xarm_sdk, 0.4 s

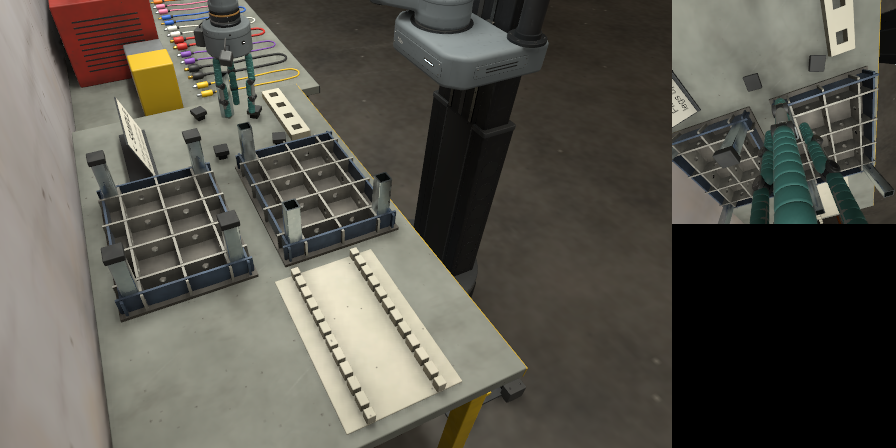R 580 -45 170, 0 0 -100, -92 -40 0, 49. Base. Camera 808 994 783, -30 -65 -70, -91 42 0
arm.set_servo_cartesian([580.4, -44.8, 169.9, -179.8, 0.0, -66.3])
arm.set_gripper_position(323)
base.move(0.0, 0.0, 0.0)

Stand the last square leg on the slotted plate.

arm.set_servo_cartesian([574.6, -142.6, 170.4, -180.2, 0.3, -81.1])
